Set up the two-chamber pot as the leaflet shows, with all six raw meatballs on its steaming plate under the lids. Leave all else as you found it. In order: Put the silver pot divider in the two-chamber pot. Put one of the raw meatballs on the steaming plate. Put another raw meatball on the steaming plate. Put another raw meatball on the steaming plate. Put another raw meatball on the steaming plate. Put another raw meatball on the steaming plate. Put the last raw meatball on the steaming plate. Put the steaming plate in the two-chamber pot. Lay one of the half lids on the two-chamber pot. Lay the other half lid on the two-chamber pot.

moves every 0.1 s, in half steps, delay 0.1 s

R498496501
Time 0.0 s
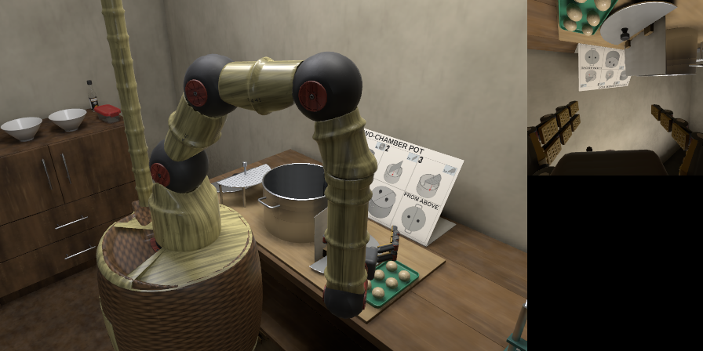C527 R557655476533508594406500533132e522546419

B496499500
B486496500
R493496499 B472493500
B459490500
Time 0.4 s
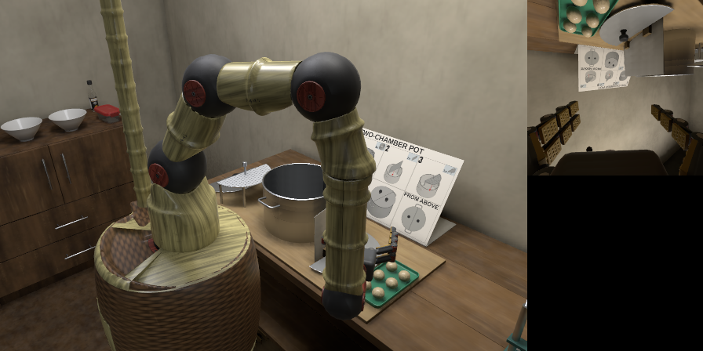C527 R555656474533508594406500533132e520546417

B449488500
B443486501
B440485501
B442486500
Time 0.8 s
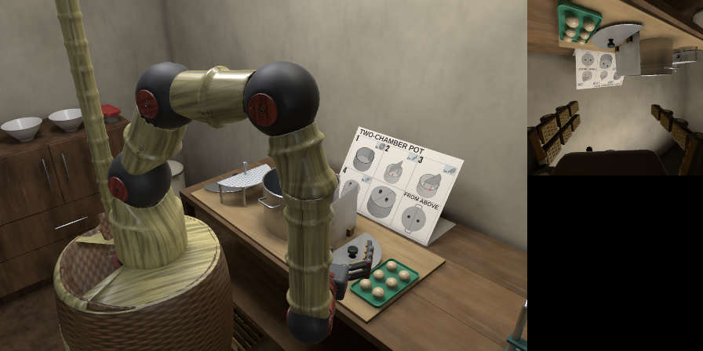C527 R536655459533507594406500533132e503546404

B449488500
B458490500
B470493500
B485496500
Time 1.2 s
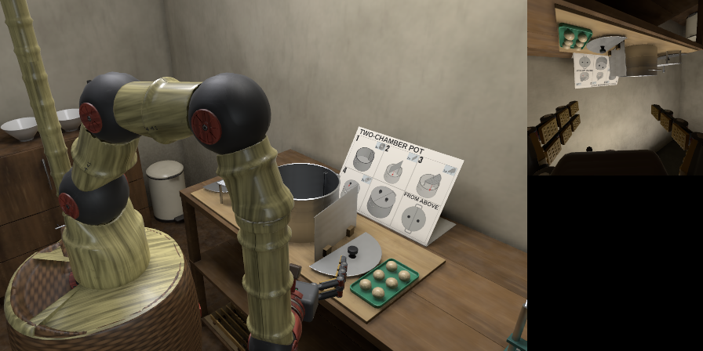C527 R520655447533508594406500533132e487546391

hold
hold
hold
hold
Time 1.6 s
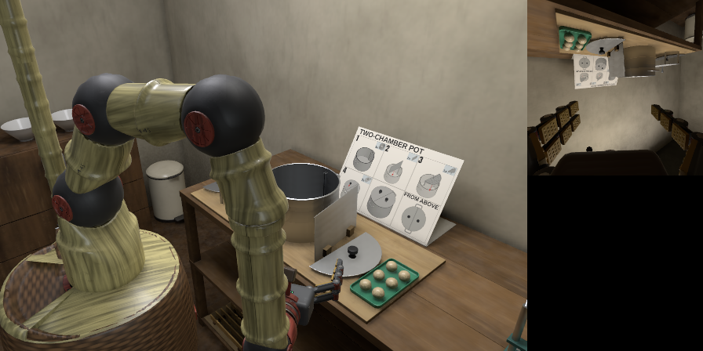C527 R520656446533508594406500533132e484546388

hold
hold
hold
hold
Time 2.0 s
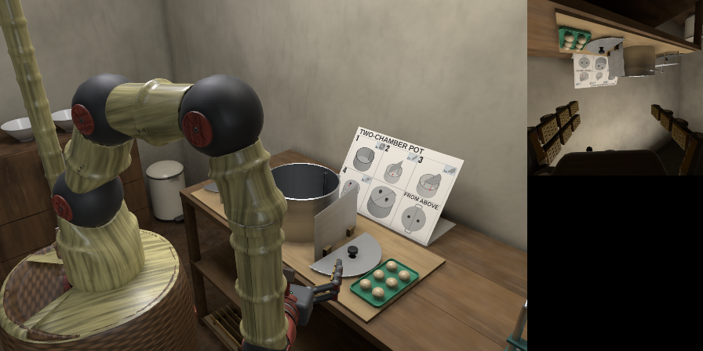C527 R519655445533508594406500533132e483546388

R501496515495492489460
R504494530487484479460
R508492547482476469460
R512492559478472460500
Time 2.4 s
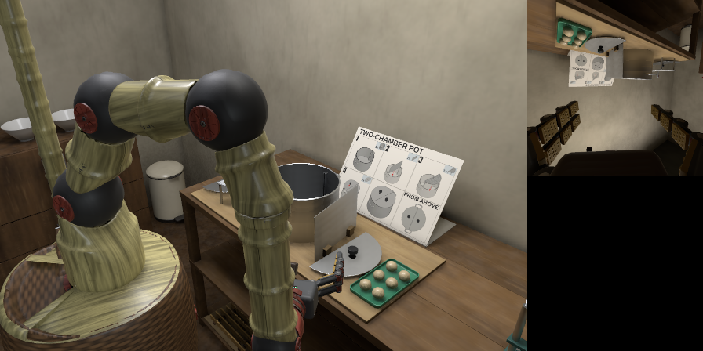C527 R520655449526510596404511525131e485545391

R513492567473468455460
R512490568472466453460
R512490568472464453460
R512492568472464453460
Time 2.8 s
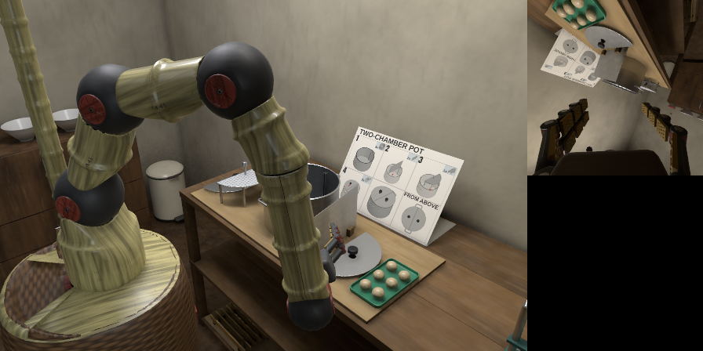C527 R523654463508523597410544496101e487539405

R513492567473464451460
R513494567473466451460
R513494567471466452460
R513492567472466453467
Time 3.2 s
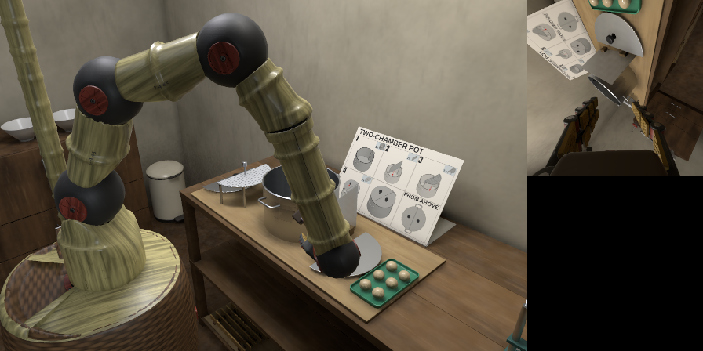C527 R527654478494542590436568464064e485531420

R513492567474464453500
R513494565473464451500
R513496563473466451500
R513494561473466451500
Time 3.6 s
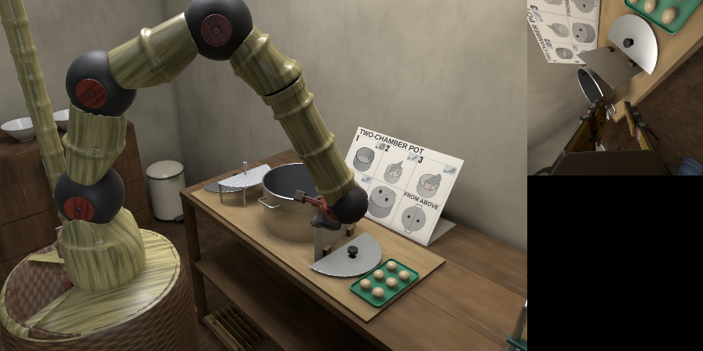C527 R531653492490562577475574437036e479524434

R513496561471466452500
R513496561471466452500
R513496561474466453500
R514496560474464453500
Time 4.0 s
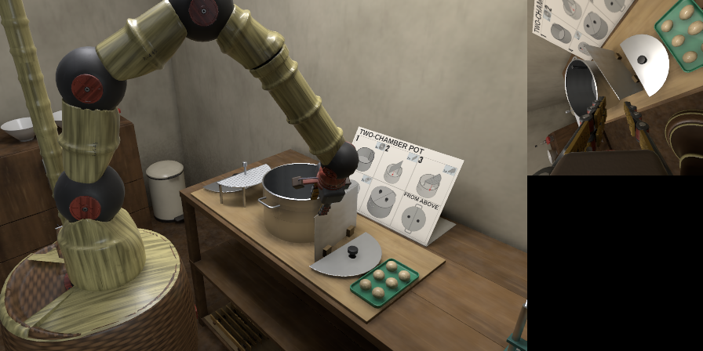C527 R534653505497579561518560422036e471518446

R513496558471464452500
R514496560473466451500
R513496558473466451500
R514498555474466453500
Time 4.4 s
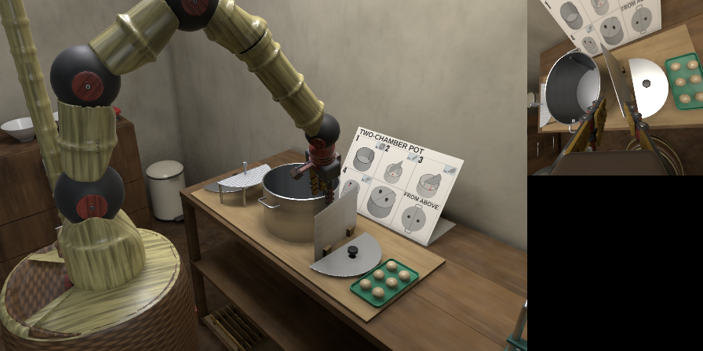C527 R538653518513589545555531423036e464515456

R517508552477470458500
R519520547481476467500
R517532534490486480500
R515536521
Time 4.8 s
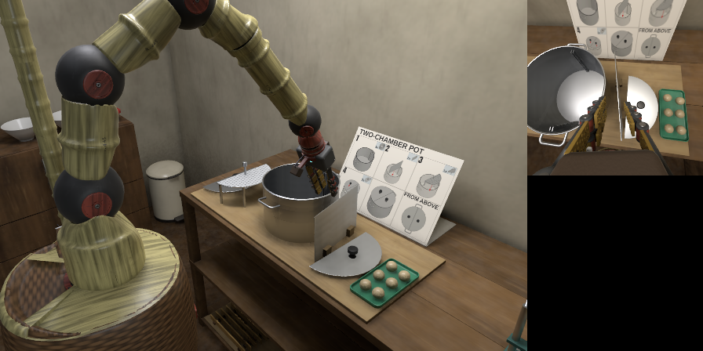C527 R542656530529589534575501434036e461516465

R507524505
R501508497
hold
R498496496500500500500
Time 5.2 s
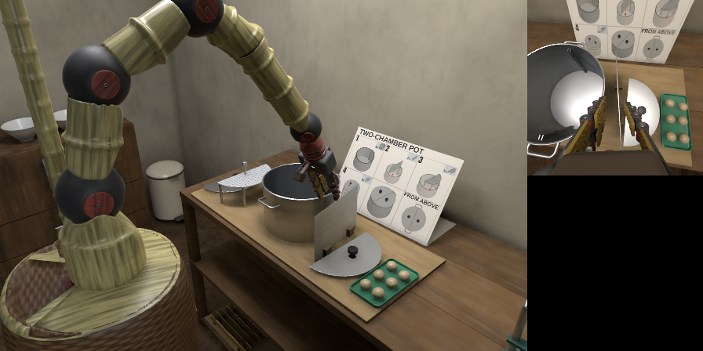C527 R544660532530589534576500434036e464520469

hold
hold
hold
hold
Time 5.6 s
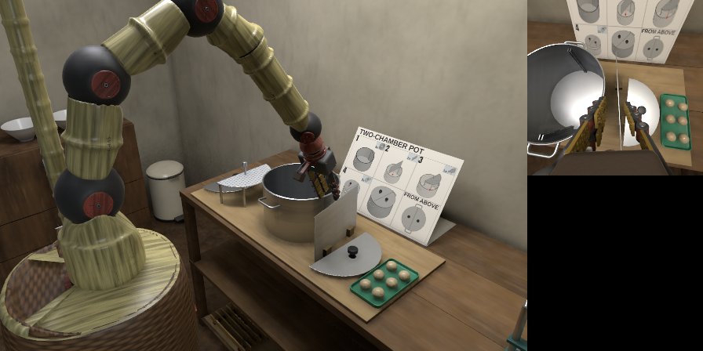C527 R544660532530589534576500435036e464520469

R497494495
R496494493
hold
R497496495
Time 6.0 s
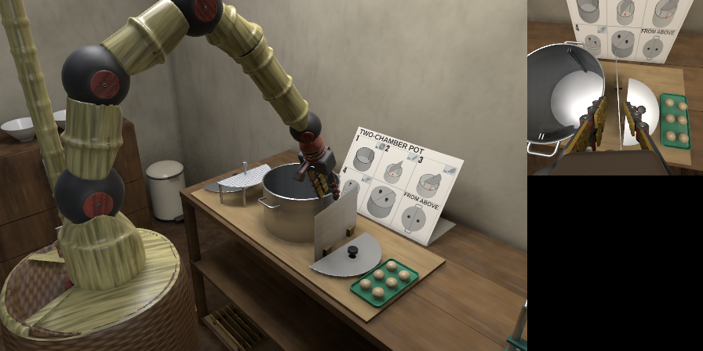C527 R543660532530589534576500435036e464519469

hold
hold
R508512498500500500486
R518528500
R521540507500498500500
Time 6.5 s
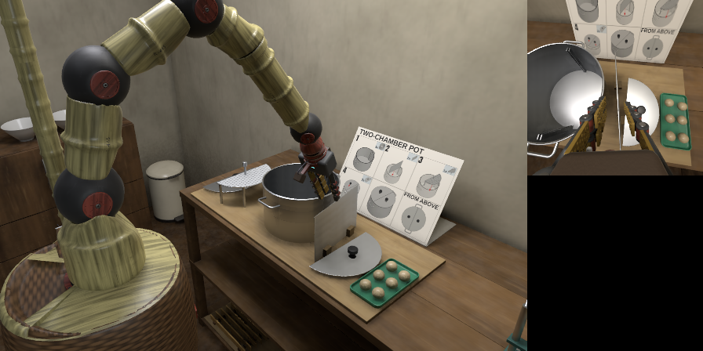C527 R544662532530589534576500434036e465520469

R521542514
R518540518
R516536519
R515532517
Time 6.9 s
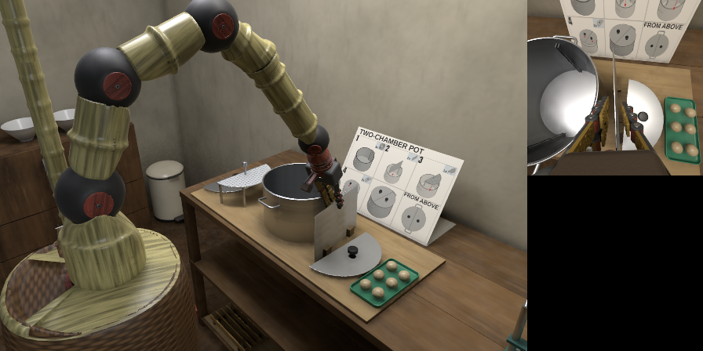C527 R549671535529589534576500435022e471528473

R513528513
R508514507
hold
hold
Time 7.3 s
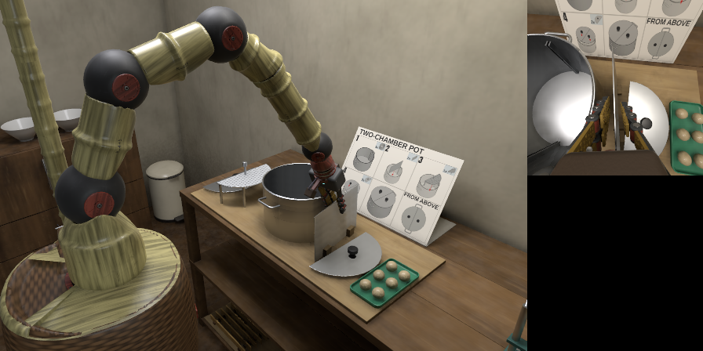C527 R552677538529589534576500435022e474534476

R496494497502500499478
hold
R498498496
hold
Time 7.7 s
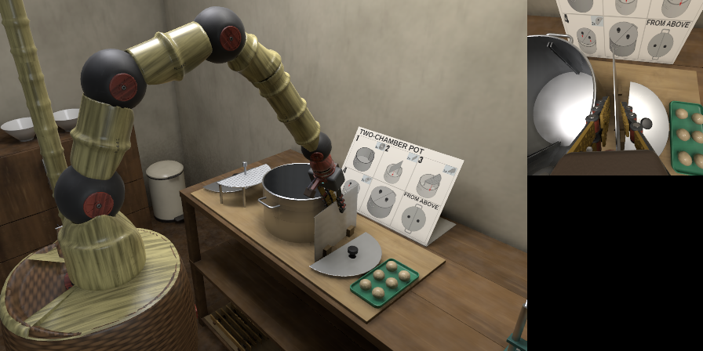C527 R551676538530589535576500435022e474534476

hold
hold
hold
hold
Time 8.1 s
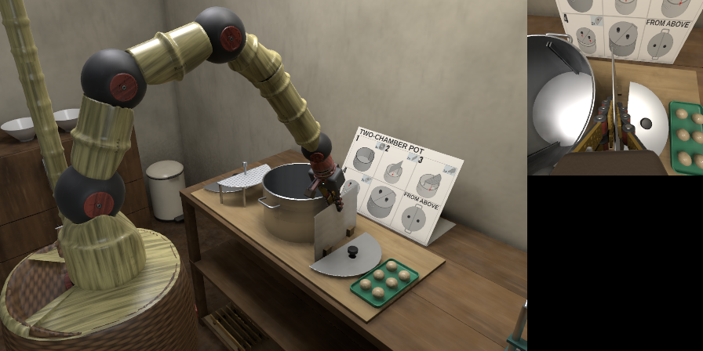C527 R552677538530589534576499435003e474534476

hold
hold
R496492500
R496472500
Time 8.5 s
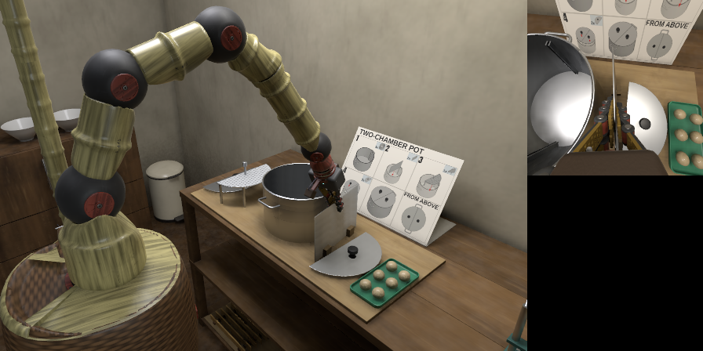C527 R552677538531589534576498435002e474534476

R496446500
R496424497
R496416497
R497404499502502504500
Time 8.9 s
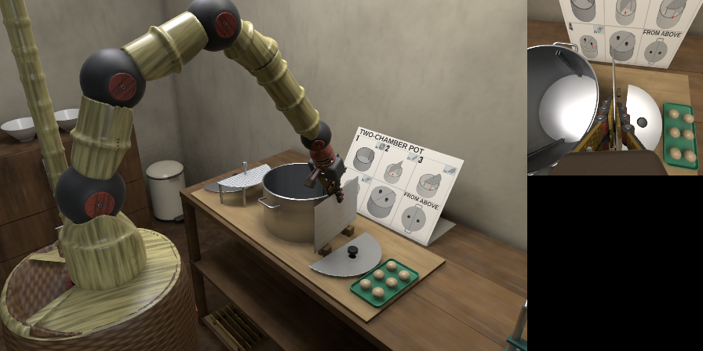C527 R551666538530589534576499435002e471528474

R501394497
R500388496
R498388496
R493390504
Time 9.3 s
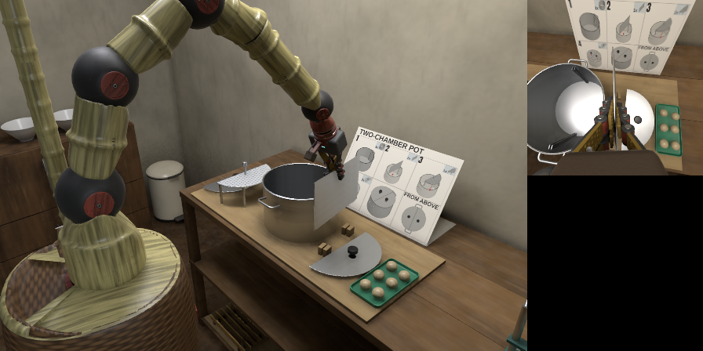C527 R551645538529589534576500435002e465516469

R487396513
R467422537500506500500
R447452560500512500500
R435478575500514500500
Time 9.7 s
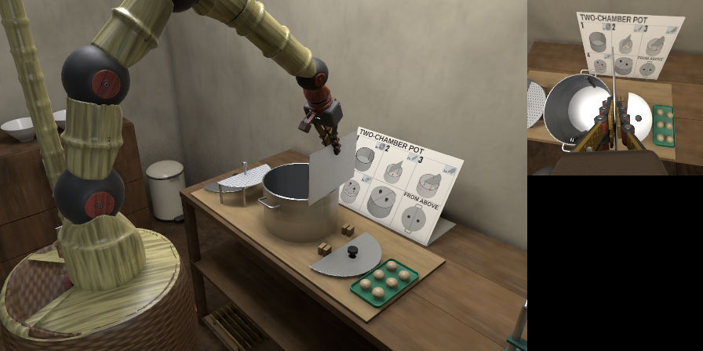C527 R546628543530589533574500433002e456508466

R434488578500512500500
R435494575502512499500
R437494572502512499500
R445500559503510501500
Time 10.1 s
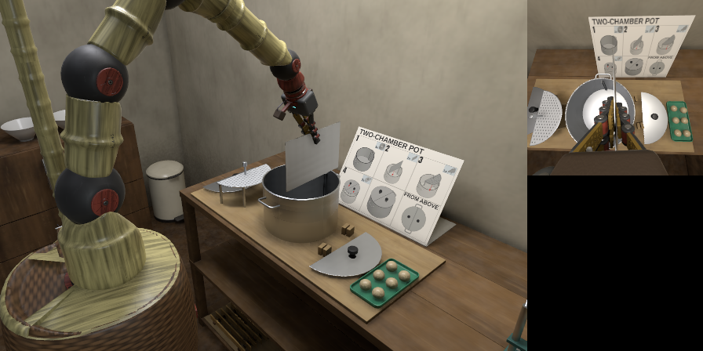C527 R533627561534589530567499426002e449507473

R456508547503508501500
R473518527
R487524511500502500500
R496516500
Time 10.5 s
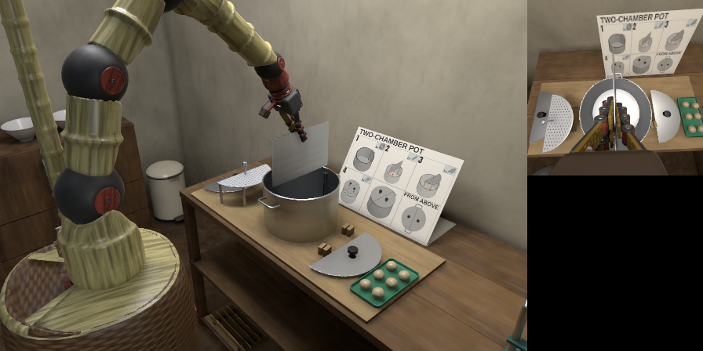C527 R525630570535589529564500423002e446509479

R498502496
hold
hold
hold
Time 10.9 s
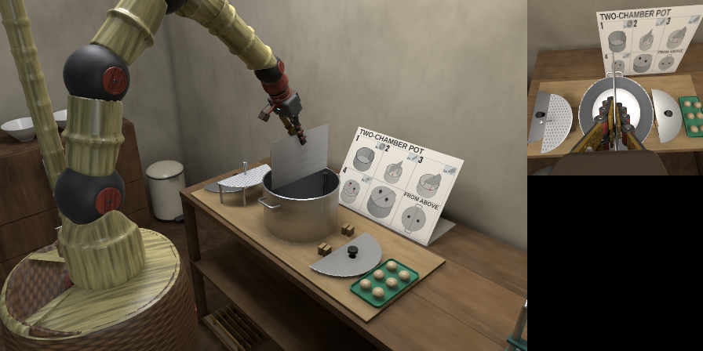C527 R525632570535589529563500423002e447510480

hold
R499496498
hold
R499494498
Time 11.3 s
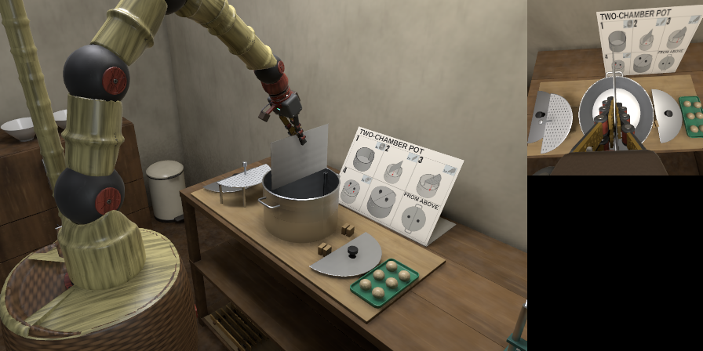C527 R525632570535589529563500423002e447510481

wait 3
R502496499
R503500501503498501500
R500508500
R499514498
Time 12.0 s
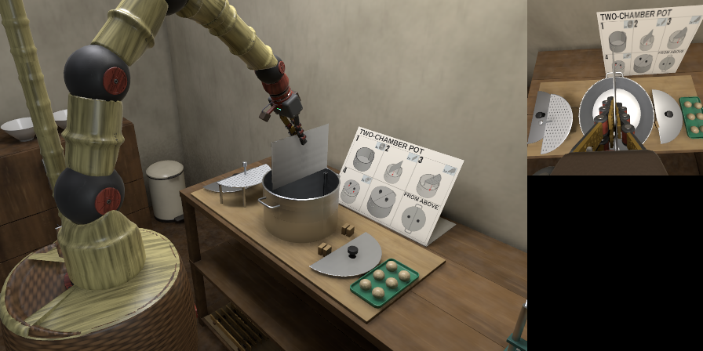C527 R526633571535589529564501423002e448511481

R498516496
R498516496
R498518496
R498518496
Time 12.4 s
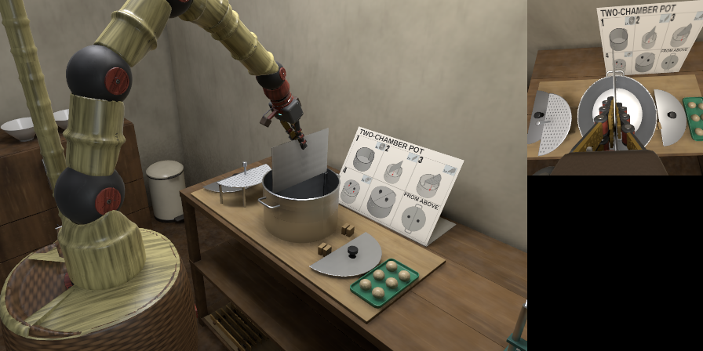C527 R526637571534589530564501423002e449512482

hold
R498498496
hold
hold
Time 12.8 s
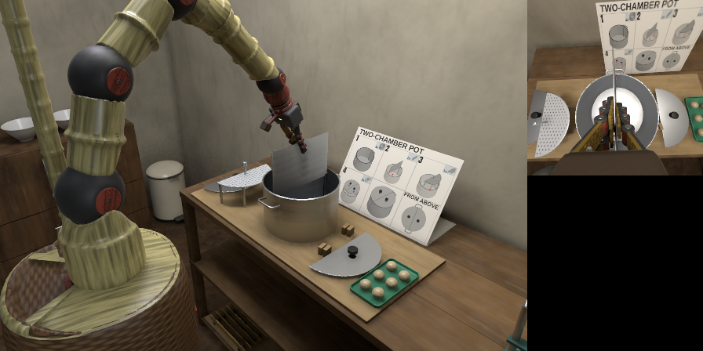C527 R526640571534589530564501423002e450514483

R498520496
R499548498
R501574497
R501580497500500500500
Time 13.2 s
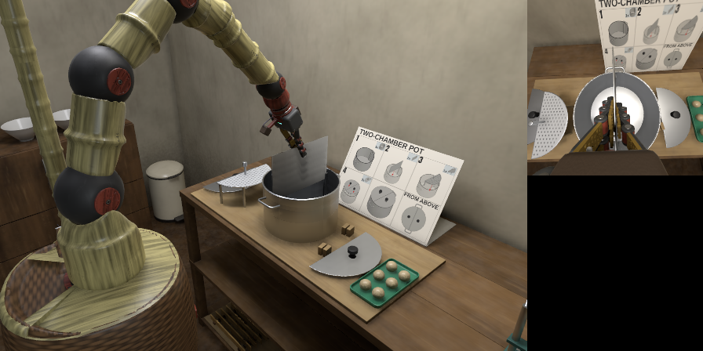C527 R525645571534589530564501423002e451516486

R497588495
R497584495
R497572495
R497558495
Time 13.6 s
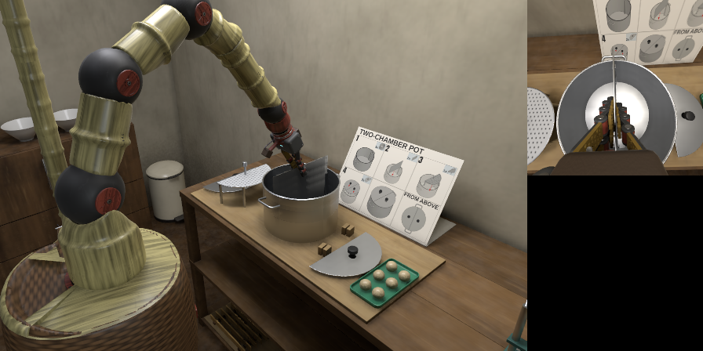C527 R526664571534589530564501423002e457526492

R498540496
R497528495
R498512496
hold
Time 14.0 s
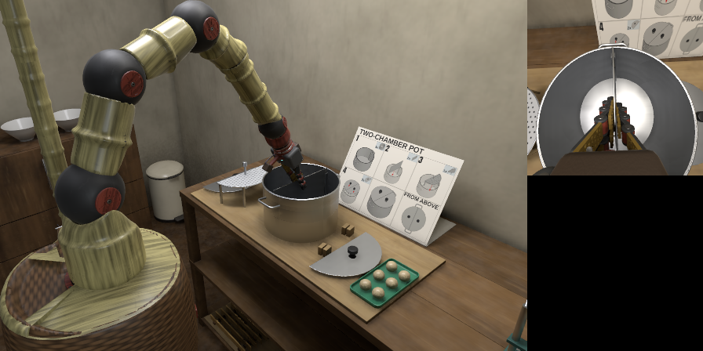C527 R526675571534589530564501423002e459533495

hold
hold
R498496496500500500519
hold
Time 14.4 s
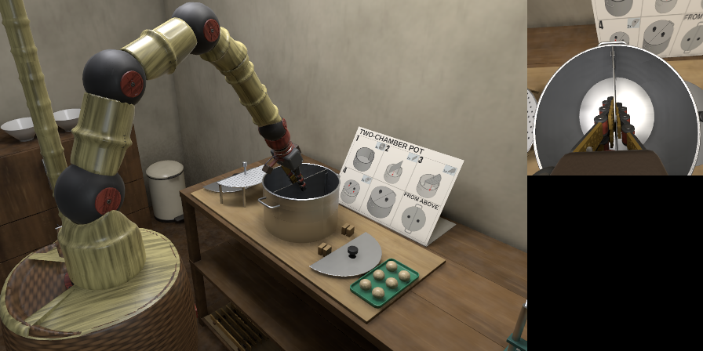C527 R526676571534589530564501423002e459533495

hold
hold
hold
hold
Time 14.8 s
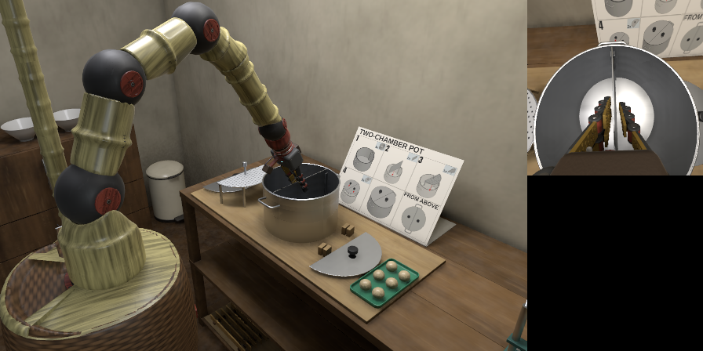C527 R526675571534589530564501423020e459533495

hold
hold
R499484498500502500516
R499458498
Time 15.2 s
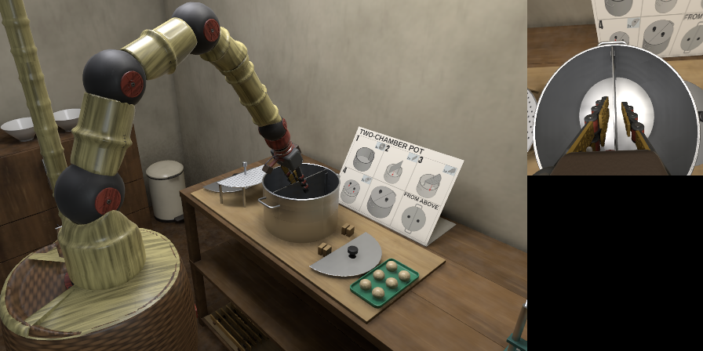C527 R526675571534589530564501423025e459533495

R501430493501502502500
R504414480502504504500
R517426453503514510500
R534456416504530522500
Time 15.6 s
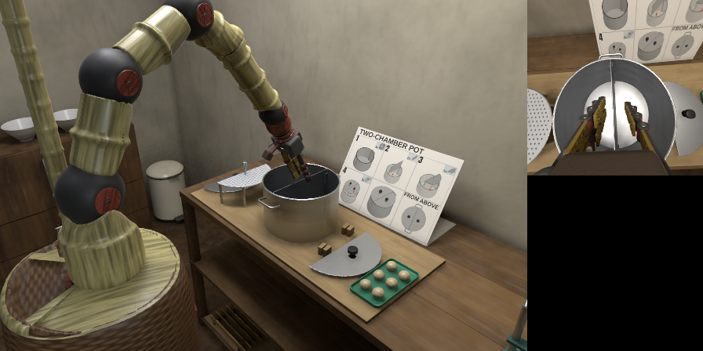C527 R527661569534589530562503421041e457525491

R546486390507542532500
R553496382508544534500
R554498379507544532500
R552496380505546533500
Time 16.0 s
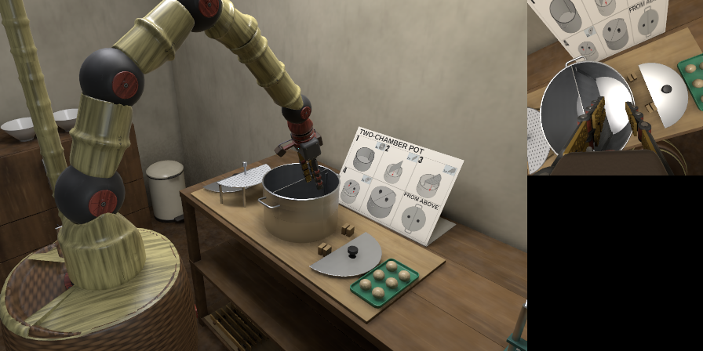C527 R537658546522594526535518408041e462519480

R551502378506546535500
R552508380508546534500
R553520382508548534500
R552530385506548535500
